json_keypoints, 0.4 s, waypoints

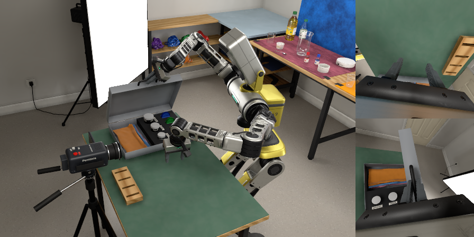R 536 -160 337, 68 -27 -69, 23 -80 55, 10. L 462 259 153, 3 -24 -97, 99 11 0, 60. Base. Camera 684 1430 1130, -16 -83 -54, -98 17 3
{"right": {"points": [454.9, -128.1, 419.1, 532.4, -148.3, 328.5, 539.4, -172.3, 344.8]}, "left": {"points": [458.8, 288.2, 269.6, 502.2, 263.8, 153.2, 422.4, 254.6, 153.2]}, "base": [0.0, 0.0, 0.000]}

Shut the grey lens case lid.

{"right": {"points": [440.3, -80.3, 391.4, 518.9, -105.0, 303.1, 525.2, -126.0, 318.6]}, "left": {"points": [458.6, 288.0, 269.6, 502.0, 263.7, 153.2, 422.2, 254.5, 153.1]}}
